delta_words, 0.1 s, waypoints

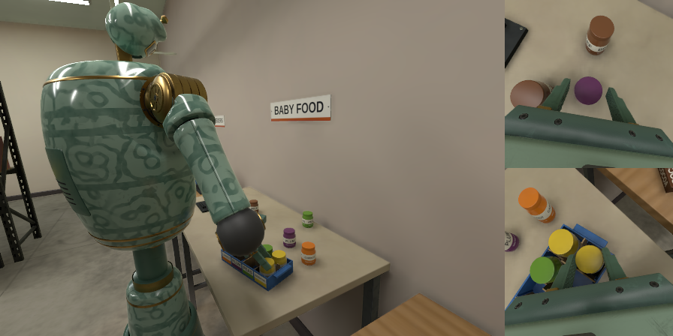R 22 462 687, 57 82 -3, -5 0 -100, 46. L -118 467 1192, 45 82 35, 62 0 -78, 65. Base. Camera 1388, -1 21 98, 100 5 0

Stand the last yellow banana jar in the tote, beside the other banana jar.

R down 2 tipleft 1 open 10 L tipaway 0 close 40 B500499500
